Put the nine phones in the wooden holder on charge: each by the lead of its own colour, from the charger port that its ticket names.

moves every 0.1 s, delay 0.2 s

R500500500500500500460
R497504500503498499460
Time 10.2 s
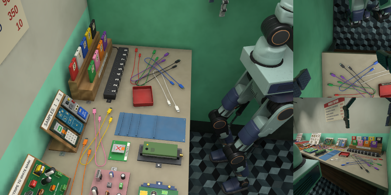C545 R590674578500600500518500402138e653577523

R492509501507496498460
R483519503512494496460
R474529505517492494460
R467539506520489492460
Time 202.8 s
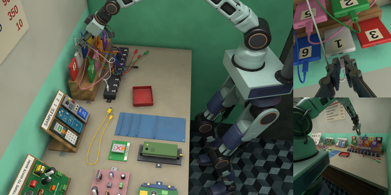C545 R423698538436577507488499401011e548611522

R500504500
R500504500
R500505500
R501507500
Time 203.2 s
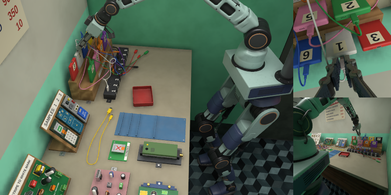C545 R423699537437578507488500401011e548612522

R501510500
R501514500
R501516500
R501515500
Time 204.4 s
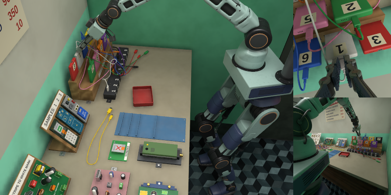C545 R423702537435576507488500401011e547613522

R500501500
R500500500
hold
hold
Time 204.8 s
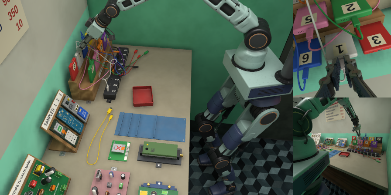C545 R423701537437577507488500401011e547613522

R500500500500500500510
hold
hold
hold
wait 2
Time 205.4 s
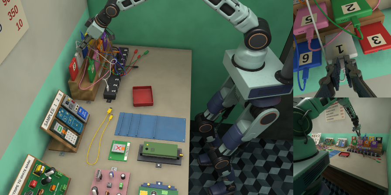C545 R423701537437578507488500401011e547613522

hold
hold
R503495500
R510486500
R519479501501499498500
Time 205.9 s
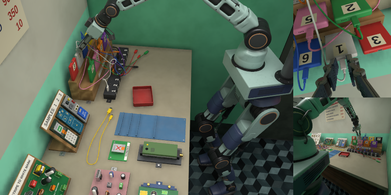C545 R423701537437578507488500401021e547613522

R528479505502498495500
R537489512503497492500e521479508
R544504520504496489500e519484512
R548517526505494486500
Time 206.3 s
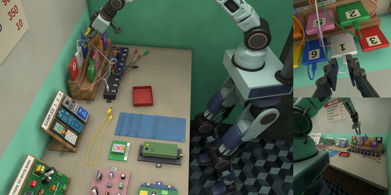C545 R433693538441580507490502400022e554605522

R548525528504493485500
R549529529501493484500
R548531529498492484500
R547535528497491484500
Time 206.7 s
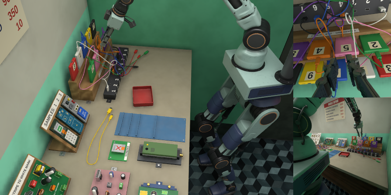C545 R454701549457590508500509400022e561600528

R545538526497490484500
R543543522497489484500
R539546519498488486500
R534549515500489487500
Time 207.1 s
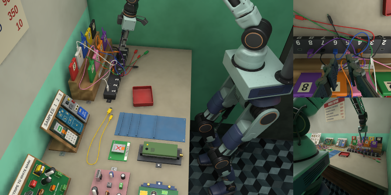C545 R474716560478597499516503401022e562602539

R525548511500491490500
R515542506500493493500
R507532503
R502519500501499499500
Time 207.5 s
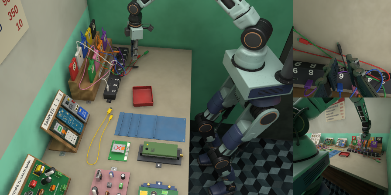C545 R487737566495600495531497405021e557612547

R500508499
hold
hold
hold
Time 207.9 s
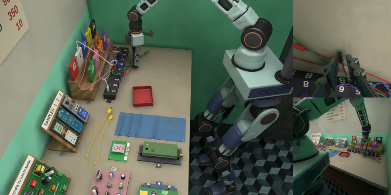C545 R488744566497600496533497406022e554618549

R499502501495499499497
R499505502491498497495
R499508504489497496500
R499508502490497497500
R499511501494499498500
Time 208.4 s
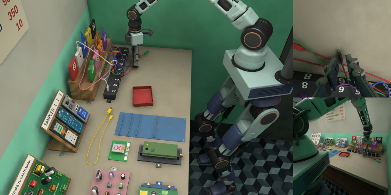C545 R487745567499599490534491406017e554621553

R499513501
R499511500
R499507500
hold
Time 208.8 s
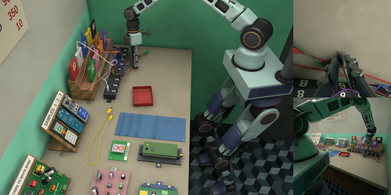C545 R487749567503598480536480409016e552630558

hold
R500500500500500500484
hold
hold
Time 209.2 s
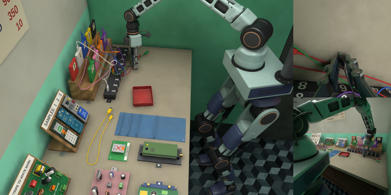C545 R487751567503598480536481409016e552631558

hold
hold
hold
R500499500
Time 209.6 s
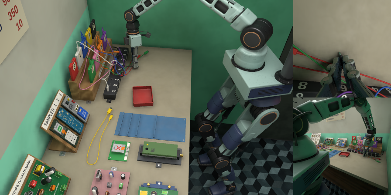C545 R487751568503598480536481409006e552631558

R500495500
R501491500
R501484500
R500480501
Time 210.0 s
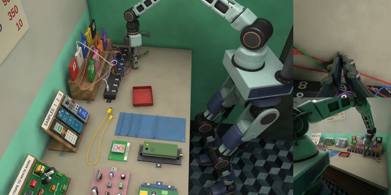C545 R487750568503598480536481409006e552630558

R500486501
R500495500
hold
hold
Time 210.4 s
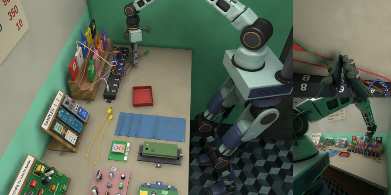C545 R487744568502598480536481409006e554626557

R510499503504502501500
R520497506510504502500
R526495505518507503500
R527496504525511503500
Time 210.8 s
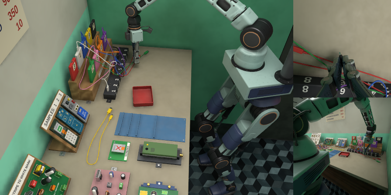C545 R488744568502598482535483408006e554624556

R524497502529513504500
R521497502530513504500e488481424
R519498502529512504500e484496422
R517500502528512504500e481511419
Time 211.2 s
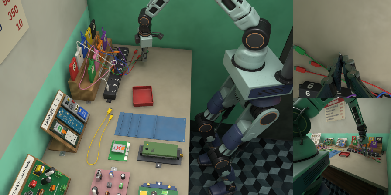C545 R501743570496598521518521404006e556608537

R518502502528512504500e480526414
R519503503529512505500e481542408
R522503505528512505500e486552413
R525503507525510504500e493556427
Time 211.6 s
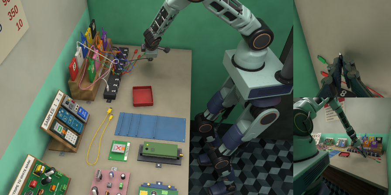C545 R510744570498582558500558418006e548611504

R521504507517506503500e497543453
R513506504e499524478
R501510499502501500500
R488513493
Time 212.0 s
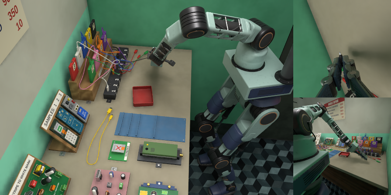C545 R519745573503561579488579440006e544631474

R481512490
R481509490
R487505494
hold
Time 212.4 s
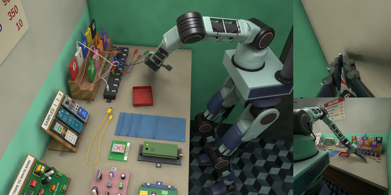C545 R514750570504560580487579441006e542636473

hold
hold
R500500499500500500510
hold
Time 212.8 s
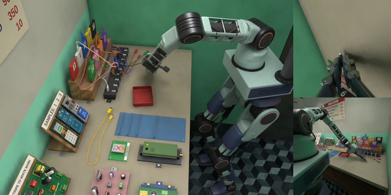C545 R512751569504560580487579440006e541637474

hold
hold
hold
hold
hold
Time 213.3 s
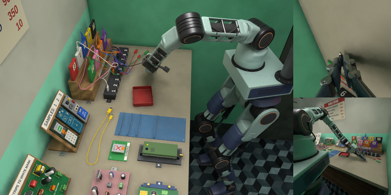C545 R512751569504560580487579440013e541637474

R500493497499500499500
R500485493497500498500
R501482495494500496500
R502484502491501494504
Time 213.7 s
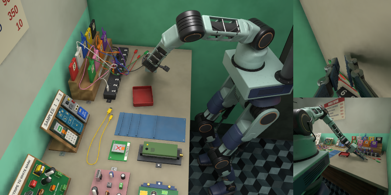C545 R512750568504561579488579440016e542635475

R503487511485501490500
R504488518480501486507
R504488519477501483500
R503488513475501481503
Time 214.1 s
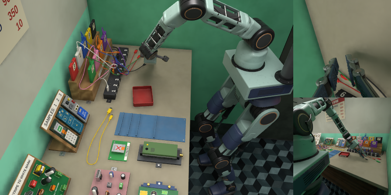C545 R513742569512573567496568427022e544621489

R500490505474500481500
R498493501474500481500
R495500500476500482500
R493506499478500485500
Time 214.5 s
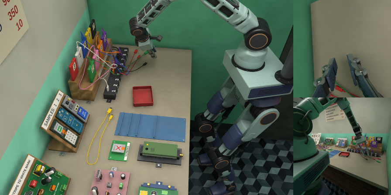C545 R513737574534586538510536407026e547614522

R494514498482500489500
R495520499487500492500
R497523499493500495500
R498522500497500498500
